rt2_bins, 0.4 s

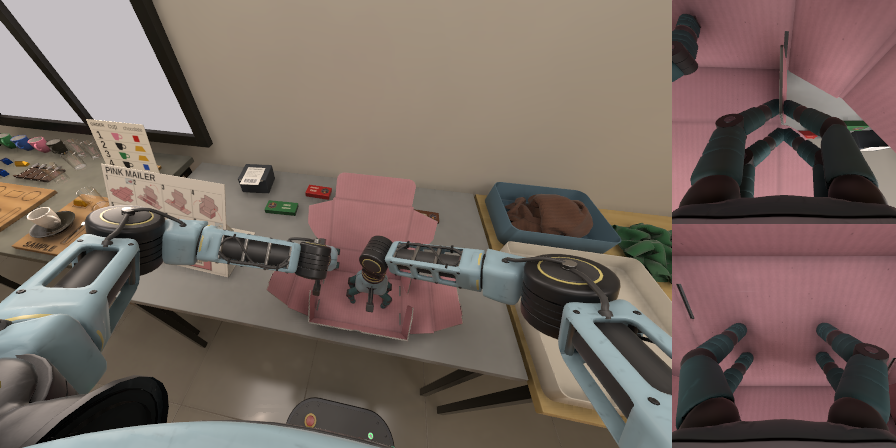R 439 -22 817, 0 0 -100, -2 100 0, 72, tips 19 -46 131, 19 42 131, -19 46 131, -19 -45 131. L 503 118 896, 58 4 -81, -5 100 1, 0, tips 18 4 130, 19 -8 131, -19 -4 130, -19 5 130. Base. Camera 127 16 1484, 65 12 -75, 19 -98 0

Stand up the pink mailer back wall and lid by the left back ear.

0 128 128 128 128 128 128 75 128 128 128 128 128 128 128 128 128 128 128 128 109 127 115 125 123 129 254 128 128 128 128 128 128 128 128 128 128 128 128 128 128 128
